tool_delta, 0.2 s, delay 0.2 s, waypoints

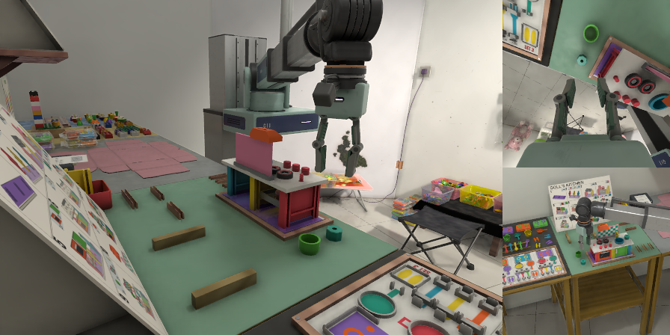R 145 138 494, 0 100 0, -88 0 48, 38. Camera 269, 0 28 96, 100 -1 0

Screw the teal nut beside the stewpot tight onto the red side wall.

R509490552500500487500
